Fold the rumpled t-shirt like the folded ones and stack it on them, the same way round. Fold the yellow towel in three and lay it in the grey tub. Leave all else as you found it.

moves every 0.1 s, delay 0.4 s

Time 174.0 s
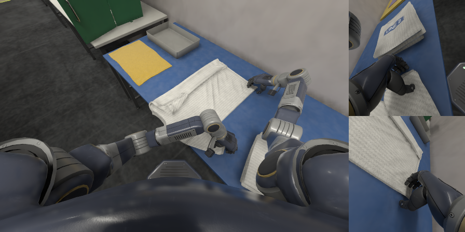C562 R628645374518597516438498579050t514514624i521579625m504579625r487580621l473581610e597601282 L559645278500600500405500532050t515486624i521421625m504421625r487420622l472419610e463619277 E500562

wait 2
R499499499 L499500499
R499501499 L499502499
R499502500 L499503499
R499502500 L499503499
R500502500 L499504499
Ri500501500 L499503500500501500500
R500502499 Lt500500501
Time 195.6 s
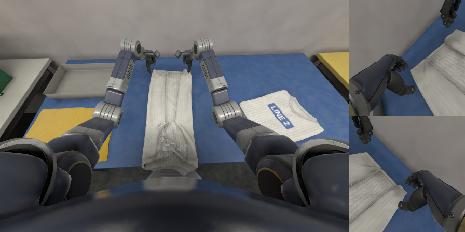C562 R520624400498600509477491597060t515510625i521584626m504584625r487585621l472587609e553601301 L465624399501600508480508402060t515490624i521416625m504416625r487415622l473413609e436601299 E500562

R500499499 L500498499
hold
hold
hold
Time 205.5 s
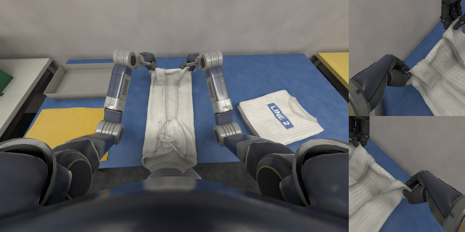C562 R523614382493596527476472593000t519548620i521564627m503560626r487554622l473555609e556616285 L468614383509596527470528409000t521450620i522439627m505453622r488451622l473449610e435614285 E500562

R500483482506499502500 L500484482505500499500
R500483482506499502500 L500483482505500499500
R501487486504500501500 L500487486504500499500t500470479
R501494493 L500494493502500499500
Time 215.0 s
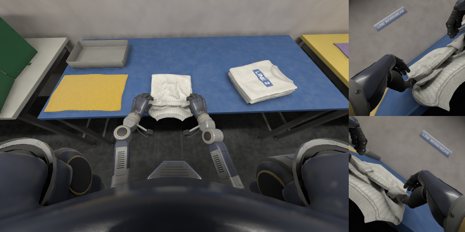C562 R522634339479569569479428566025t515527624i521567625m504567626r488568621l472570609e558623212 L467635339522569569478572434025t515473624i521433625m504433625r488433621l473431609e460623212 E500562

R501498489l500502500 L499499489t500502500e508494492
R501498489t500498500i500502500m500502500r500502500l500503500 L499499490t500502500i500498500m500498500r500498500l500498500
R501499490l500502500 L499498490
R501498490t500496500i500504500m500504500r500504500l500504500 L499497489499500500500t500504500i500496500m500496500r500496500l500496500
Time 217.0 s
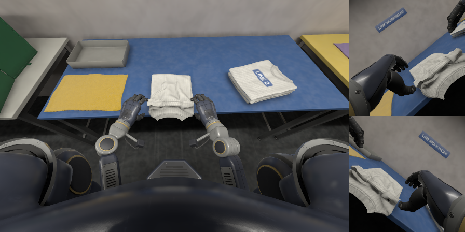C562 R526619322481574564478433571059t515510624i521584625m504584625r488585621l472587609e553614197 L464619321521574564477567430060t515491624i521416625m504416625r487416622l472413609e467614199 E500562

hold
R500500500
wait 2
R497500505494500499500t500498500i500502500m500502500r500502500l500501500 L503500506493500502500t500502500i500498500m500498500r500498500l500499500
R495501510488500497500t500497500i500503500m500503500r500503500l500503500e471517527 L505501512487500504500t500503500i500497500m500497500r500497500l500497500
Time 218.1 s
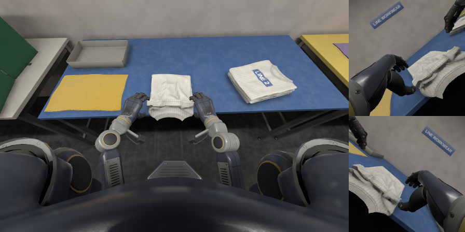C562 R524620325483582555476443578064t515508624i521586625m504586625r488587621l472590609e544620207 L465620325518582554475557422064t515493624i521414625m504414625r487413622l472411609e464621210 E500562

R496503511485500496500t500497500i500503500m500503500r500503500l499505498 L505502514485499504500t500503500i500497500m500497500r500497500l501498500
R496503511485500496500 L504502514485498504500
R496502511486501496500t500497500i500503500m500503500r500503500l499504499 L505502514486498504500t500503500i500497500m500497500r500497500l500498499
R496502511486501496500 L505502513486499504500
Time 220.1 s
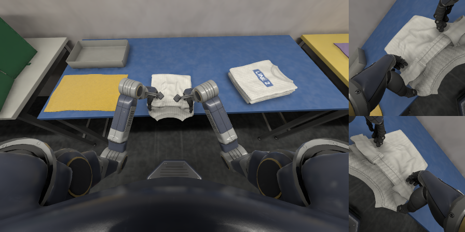C562 R520638338502600491475509597080t515499624i521594625m504594625r487595621l472596607e563626263 L470638341498600491476491403080t515501624i521406625m504406625r487405622l473408608e439627260 E500562

hold
R500499498
hold
R500499499
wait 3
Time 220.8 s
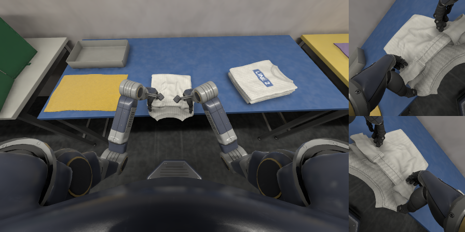C562 R520638337502600492475509597080t515499624i521594625m504594625r487595621l472596607e563626263 L470638341498600491476491403080t515501624i521406625m504406625r487405622l473408608e439627260 E500562

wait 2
R500501496 L500500496
R500502492 L500501492
R500502490 L501502490
R500501490 L501501490501500500500
R500500489 L500499489
R500498487 L500498487
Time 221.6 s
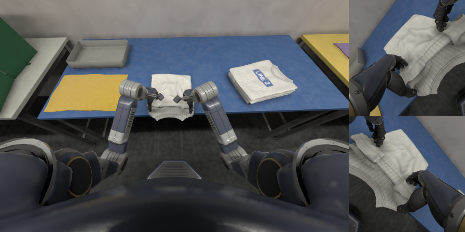C562 R520638336502600492475509597080t515499624i521594625m504594625r487595621l472596607e563627261 L470639339498600491476491403080t515501624i521406625m504406625r487405622l473408608e440627259 E500562

R500497486 L500497486
R501497486 L500497486
R501497487 L500496487
R500497488 L500496488
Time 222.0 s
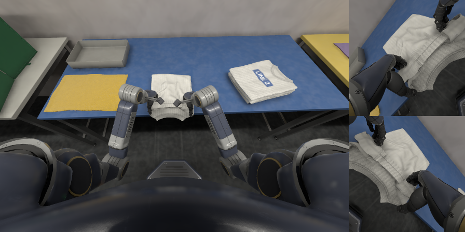C562 R520638332502600492475509597080t515499624i521595625m504594625r487595621l472596607e562628257 L470639335498600492476492403080t515501624i521406625m504406625r487405622l473408608e441628254 E500562

R500497488 L500496488
R500496488 L501495488
R500496488 L500495488
R500497488 L500496488
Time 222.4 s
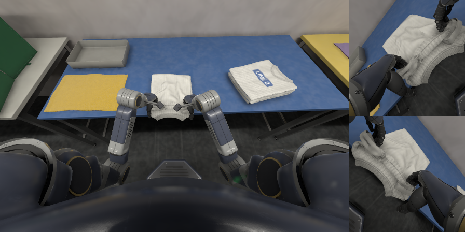C562 R520637327502600492475508597080t515499624i521595625m504594625r487595621l472596607e561629253 L470637330498600492476492403080t515501624i521406625m504405625r487405622l473408608e443629250 E500562

R500499488 L500498489
R500501488 L501500488
R500501488 L500501488
R501501488 L500501488
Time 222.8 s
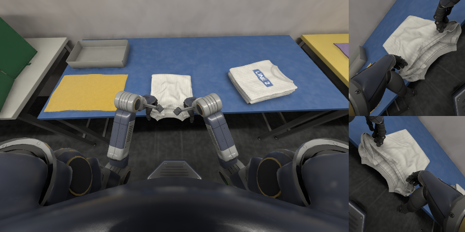C562 R520636322502600492475508597080t515499624i521595625m504594625r487595621l472596607e560629249 L471636325498600492476492403080t515501624i521406625m504405625r487405622l473408608e444630246 E500562

R500502488 L500501488
R500502489 L500501488
R500502490 L500502489
R500502490 L500502490
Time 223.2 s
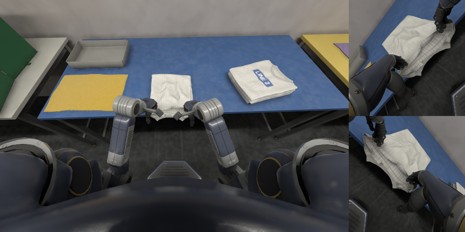C562 R520636316502600492475509597080t515499624i521595625m504594625r487595621l472596607e557630242 L471636319498600492476492403080t515501624i521406625m504405625r487405622l473408608e446630241 E500562

R500502491 L500502490
R500502491 L500502490
R500502491 L501503490
R500502491 L501502491
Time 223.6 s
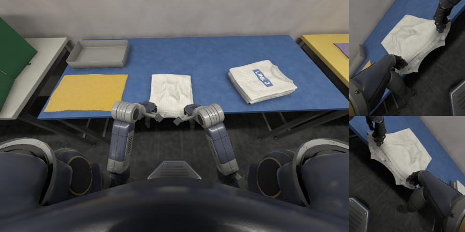C562 R520637312502600492475509597080t515499624i521595625m504594625r487595621l472596607e555630236 L471637315498600492476492403080t515501624i521406625m504405625r487405622l473408608e449630234 E500562

L500501494
hold
hold
R500500499
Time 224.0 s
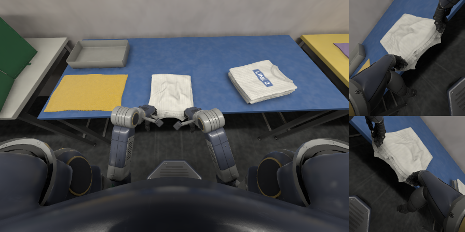C562 R520638309502600492475509597080t515499624i521595625m504594625r487595621l472596607e553629230 L471638311498600492476492403080t515501624i521406625m504405625r487405622l473408608e451629229 E500562

hold
R500500499e497498497 Le504498498
Re495495494 L500500499e505495495
Re495491492 Le504491493
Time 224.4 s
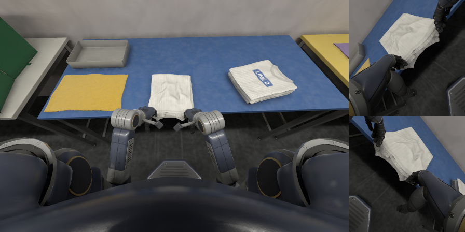C562 R520638308502600492475509597080t515499624i521595625m504594625r487595621l472596607e553629229 L471638310498600492476492403080t515501624i521406625m504405625r487405622l473408608e451628228 E500562

R500501499e496488490 Le504488491
Re495485487 Le505485489
Re494482486 L500501499e506482488
Re494479486 Le507479487
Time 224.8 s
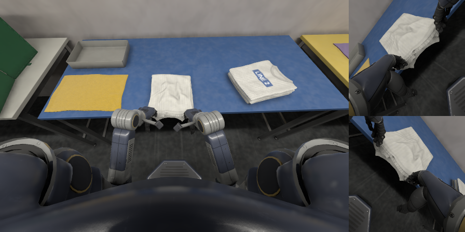C562 R520640308502600491475509597080t515499624i521595625m504594625r487595621l472596607e552628227 L471640310498600492476491403080t515501624i521406625m504405625r487405622l473408608e453628226 E500562

Re494477486 L500500499e507477487
Re494476486 Le506476488
Re494476488 Le506476489
Re495476489 Le505476490
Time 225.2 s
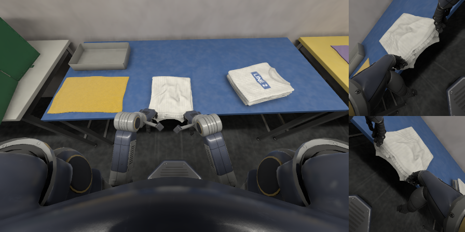C562 R520646308502600491475509597080t515499624i521595625m504594625r487595621l472596607e550626222 L471645310498600492476491403080t515501624i521406625m504405625r487405622l473408608e455626221 E500562

Re496476491 Le504476491
Re497476492 Le504477492
Re497477493 Le504477494
Re497477494 Le503478495
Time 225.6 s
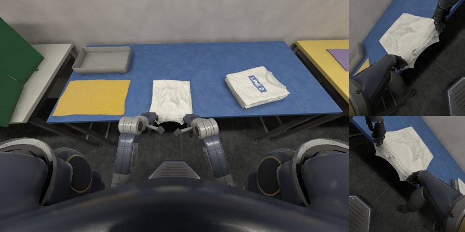C562 R520655308502600491475509597080t515499624i521595625m504594625r487595621l472596607e547625217 L471655310498600492476491403080t515501624i521406625m504405625r487405622l473408608e458625217 E500562

R500499499e498478495 Le502478495
Re498479497 Le502479496
Re498483498 L500499499e502483498
Re499487498 Le501487498
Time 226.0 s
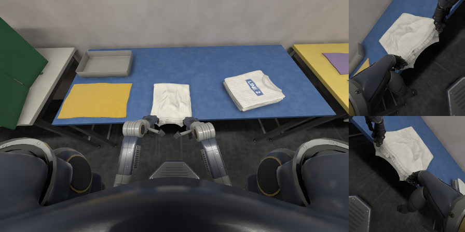C562 R520663308502600491475509596080t515499624i521595625m504594625r487595621l472596607e546622214 L471663310498600492476491403080t515501624i521406625m504405625r487405622l473408608e459623214 E500562

Re500490499 L500499499e501490499
R500499499e500492500 Le501492499
Re499495500 L500499499
R500499499
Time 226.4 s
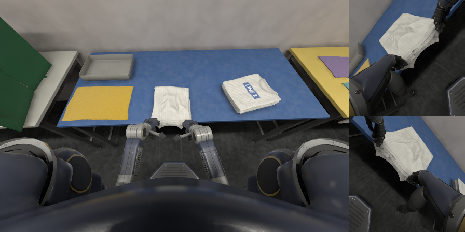C562 R520671308502600491475509597080t515499624i521595625m504594625r487595621l472596607e546622212 L471670310498600492476491403080t515501624i521406625m504405625r487405622l473408608e460623213 E500562

hold
hold
R500500497505501502500t500498500i500502500m500502500r500502500l500502499 L501500496505499498500t500502500i500498500m500498500r500498500l499494498
R501501495511502504500t500496500i500504500m500504500r500504500l500504498 L501502493511498495500t500504500i500496500m500496500r500496500l499493497
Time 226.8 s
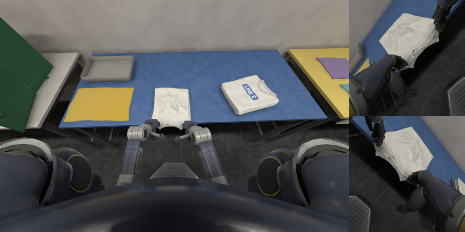C562 R520674308502600491475509597080t515499624i521595625m504594625r487595621l472596607e545623212 L471673310498600492476491403080t515501624i521406625m504405625r487405622l473408608e460623213 E500562

R501501493513503505500t501496500i500504500m500504500r500504500 L500502492513497495500t500504500i500496500m500496500r500496500
R501502492513503505500t501496500i500503500m500504500r500504500 L500502492513497495500t500503500i500497500m500497500r500497500l500495498
R502503493513503505500t500496500i500503500m500504500r500504500l500502499 L500502492513497495500t500504500i500497500m501496500r500496500l500495498
R501503494513503505500t500496500i500503500m500504500r500504500l500502499 L500503493513497495500i500497500r500496500l500496498
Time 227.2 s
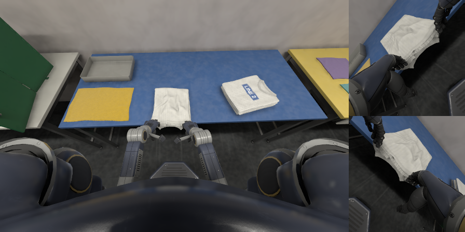C562 R520674307499600499477500597084t514497624i521597625m504596625r487597621l472597606e544620206 L471674309502600500477500403084t515503624i521404625m504404625r487403622l472405607e462620207 E500562

R501502495513503505500t500497500i500504500m500504500r500504500l500503499 L501504493513498495500t500504500i500496500m500496500r500496500l500497498
R501502494513503504500t500497499i500503499m500504500r500504500l500503498 L500504493513498495500t500503499i500497499m500496500r500496500l500497498
R500503494513502504500t500497499i500503499m500504500r500504500l500503498 L500503493512497495500t500504499i500497499m500496500r500496500l500496498
R500504495513502505500i500502499m500502500r500502500l500502499 L500503494512497495500t500502500r500498500l499496498
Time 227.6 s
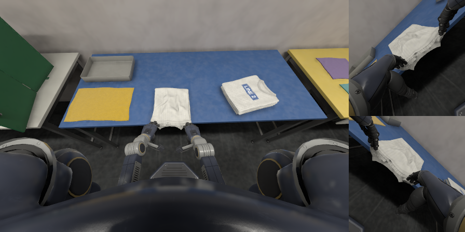C562 R520675305490597522483477596096t515491624i521602625m504602625r487603622l472601604e544613196 L472675307510597522483524404095t515508624i521398625m504399625r487397622l472400604e460613197 E500562

R501504501513502504500 L499505500513498496500t500501500
R501505506513502503500m500499500r500499500 L499506506514498497500t500499500
R500505509514502502500 L500506509514498498500
R500505509514502502500t500501500i500503499r500499500 L500506509513498498500i500501501m500501500r500501500
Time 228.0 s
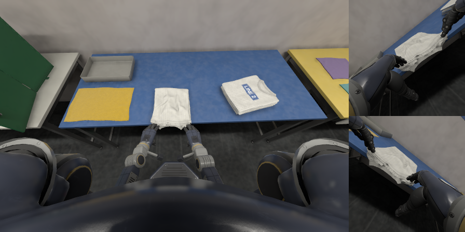C562 R521676304485591539488459591096t515489623i521603625m504606625r487607621l472602604e549610192 L472676305515591539489540409096t515512623i521395624m504394625r487393622l472397603e445610192 E500562

R500505508513501503500l500499500 L500505509513498498500
R500505508513501503500m500499500r500499500 L501505508514498497500t500499501m500502500r500502500l500501501
R500505508513502502500 L501506508514499497500m500501500
R500506509513502502500t500501501i500502500m500499500r500499500 L500506508513499498500i500499500m500501500
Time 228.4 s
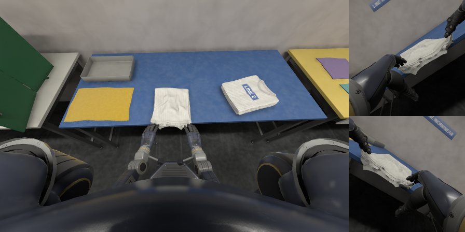C562 R521678308483580557492441580096t515488623i521601626m504605625r487606622l472604602e551612195 L472678309517580557493559419096t515511623i521394624m504394625r487394622l472396602e432614199 E500562

R500506509514501503500l500500501 L500506509513498498500i500499500
R501505508513501503500 L500506508512498498500
R501503504507501501500 L501503505507499498500
hold
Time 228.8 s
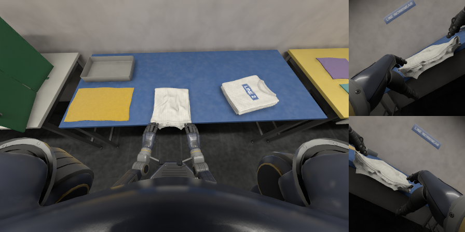C562 R521680312482566573497426567096t515489623i521602625m504604625r487605622l472603603e551618202 L472680313519566573497575433096t515510624i521397625m504396625r487396622l472397603e430619207 E500562

R500499500500500500500 L500500499
hold
R500500501m500499500 L500500500
R500500506 L500499506
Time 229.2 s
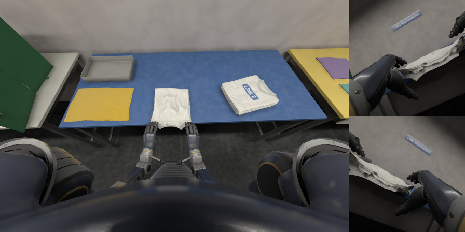C562 R521681314481556580499418557096t515490624i521603625m504604625r487604622l472603603e551621208 L472682315519556580501582442096t515510624i521398625m504396625r487396622l472397603e432622213 E500562

R499499512r500499500 L500499511
R499499515 L500499513499500501500
R499499515t500501500i500499500m500499500l500499500 L499500513498500501500
R500499515 L499499513
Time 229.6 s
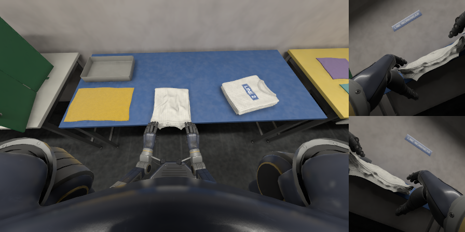C562 R521681316481556580499418557096t515490624i521603625m504603625r487604622l472603603e551622209 L472682317519557580501582442096t515510624i521398625m504396625r487396622l472397603e433622214 E500562

R500499514r500499500 L500498513499500500500i500498499r500499500
R499499514500500501500l500498501 L500499512
R499499515m500499500 L500499512499500500500
R500499515 L499499513498500500500
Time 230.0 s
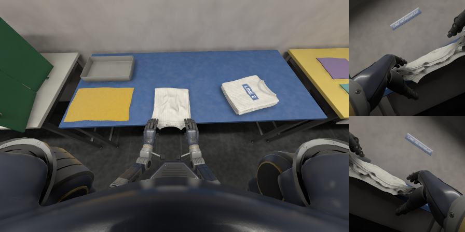C562 R520681323481556580499418557096t515491624i521602625m504603625r487603622l472601603e551624213 L471682323518558579500581441096t515510624i521398625m504396625r487396622l472397603e434624216 E500562

R499499513t500503501i500497501m500497500r500497500 L499499512t500498501r500502500l500501501
R499499508t500508502i500495501m500499500 L500499507498500500500i500498500m500502500
R500499502499500500500t500505500i500495500m500497500r500497500l500498501 L500498501497500500500t500496501i500500499m500504500r500503500
R500499498t500508501i500496501r500497500 L500497499497500500500t500493502i500499500m500501500r500503500l500502501
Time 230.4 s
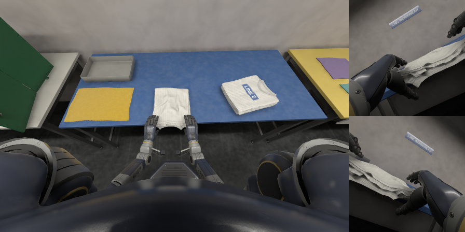C562 R520680330481556580500418558096t515491624i521602625m504602625r487602622l472600604e551626218 L471681329518560578500579439096t515510624i521400626m504396625r487395622l472397603e435625218 E500562

R500498498499500500500t500521501i499490501m500493500r500495500l500497502 L500498498497500500500t500481503i500507502m500504501r500505500l500503501
R500499499498500500500t500500499i500499500m500499500r500496500 L500498499497500500500t500497500i500502500m500501500
R501499499t500509500i500495500m500497500r500495500l500496502 L500498499498500500500t500489501i500508501m500505500r500505500l500502501
R501499499499500500500t500492499i500503499m500497500r500497500l500499500 L500498499498500500500t500509498i500496499m500502500r500503500e496498499
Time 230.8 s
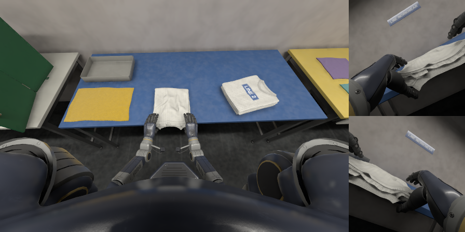C562 R519680331481557580500419558085t515498625i521597626m504599625r488599621l472598605e551626219 L471681330519563575500577436092t515506625i521400626m504399625r487398622l472400605e436625218 E500562

R500499499499500500500t500504500i500499500m500497500r500496500l500496502 L500498499497500500500t500504498i500499498m500504500r500505500l500501500
R500499499498500500500t501518498i500491500m500493500r500497500 L501498499497500500500t500505498i500500498m500504500
Rt500500499i500498499m500495500r500495500l500495502 L500498499497500500500t500500499i500506498r500505500l500503501
R500499498499500500500t500495499i500499499m500495500r500497500 L500497499497500500500t500496500i500501499m500504500
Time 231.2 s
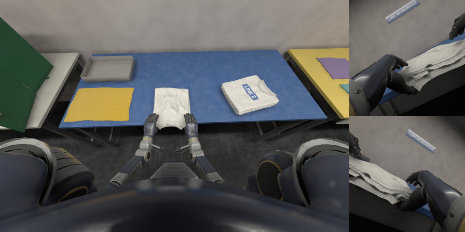C562 R520680331481559578500420560071t515507625i521591626m504595625r488593621l473595607e551626218 L471681330519566573500574433076t515496626i521408628m504402626r487404622l472405607e435624217 E500562

R500499498498500500500i500501499 L500498499497500500500t500495500i500503500m500505500r500503500l500502501
R500500499497500500500t500496500r500499500 L500499500497500500500i500502500l500502501
R500501500496500500500t500502500i500496500m500496500r500496500l500497500 L501500500496500500500t500490500i500507500r500504500l500504501
R501500500496500500500t500511500i500494501m500497500r500494500l500494500 L501501500495500500500t501475498i500514499m500506499r500505500l500505501
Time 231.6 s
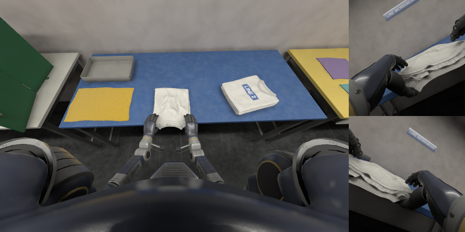C562 R519680331481561577500422563065t515508624i521589625m504588625r488588621l473590609e551625217 L471680330519570569500570429076t515499625i521409625m504407626r487409622l472408608e434624216 E500562

R501500499496500500500t500503500i500496500m500497500r500497500l500497500 L500501499496500500500t500497500i500501500m500501500
R500501499496500500500t500507500i500495500m500497500r500498500l500499500 L500501499496500500500t501483497i500510499m500509499r500508500l500507500
R500502499496500500500t501517498i500489499m500493499r500494500l500494500 L500501500495500500500t501480496i500513499m500512499r500510500l499507500
R500501500496500500500t500503500i500498500m500499500r500495500l500495500 L500501500496500500500t501485497i500511499m500509499r500506500l500504500
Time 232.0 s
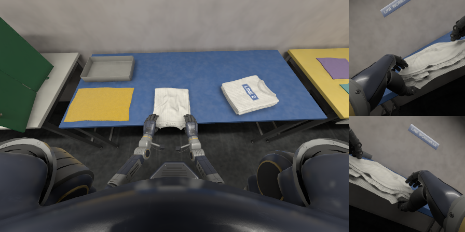C562 R520681331481565573500425567060t515510624i521585625m504585625r488585621l473586609e551625216 L471680330519574565500566425058t516487625i521416625m504412625r487413622l473412609e435623215 E500562

R500500500495500500500t500510498i500493499m500495499r500492500l500493500 L500500500496500500500t499506501i500498500m500501500r500499500l500499500
R500501500495500500500t499491500i500503500m500499500r500501500l500501500 L500500500496500500500t499520503i500488501m500495501r500494500l501496500
R500501500496500500500t500495500i500501500m500497500r500501500l500501500 L501501500496500500500t499516503i500494501m500499501r500499500l500501500
R500501500496500500500r500502500 L501501500496500500500t499511501i500495501m500498501r500498500l500499500
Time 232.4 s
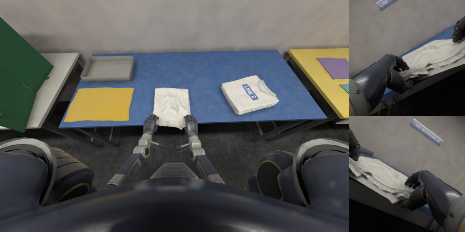C562 R520681331481571568500431572043t516521624i521577625m504581625r488579621l473580609e550624215 L471681330519578559500560420028t516469622i521429625m504423624r487422622l472419609e436623214 E500562

R501501499496500500500t500498501 L500501500496500501500t500504500i500498500m500499500l500499500
L500501499497500500500
R500500499 L500500499
L500499499500500500500
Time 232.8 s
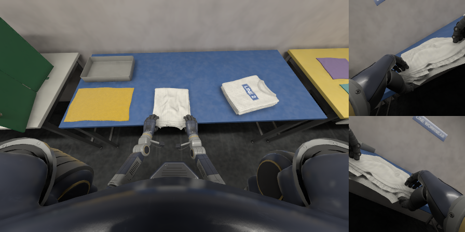C562 R519682331481575564500435576046t515517624i521578625m504578625r488579621l473581609e550624214 L471682330519582555500556417051t515486625i521420626m504420626r487419622l472418609e438623213 E500562

Lm499500500
L500500500
Rt500501499r500497500l500497500 Lt500499500r500503500l500503500
R500500500498500501500i500499500m500499500r500499500l500499500 L500501500499500500500t500498500i500501500m500501500
R501501500496500501500t500501500i500501500m500501500r500498500l500498500 L500501499497500500500t500491499i500505500m501503500r500505500l500505500
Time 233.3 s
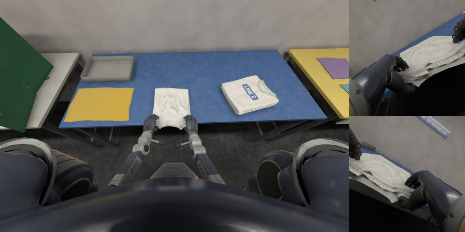C562 R520682331481576562500437577047t515516625i521578625m504578625r488579621l473581609e549624214 L471682330519583552500553415055t515488625i521418625m504418625r487418622l472416609e440623213 E500562

R501501500496500500500t500506500i500497500m500499500r500496500l500496500 L500501499497500500500t501482497i500510499m501505499r500504500
R501501499497500500500t500502500m500497500r500498500l500498500 L500502499497500500500t502472494i500515498m500509499r500505500l500504500
R500500498500500500500t501512498i500493499r500496500l500496500 L500502498500500500500t502474493i500516497m500511498r500506500l500505500
R500500497502500500500t502527492i500485497m500491498r500496500l500496500 L500501496502500500500t501486496i500510498m500509499r500506500l500505500
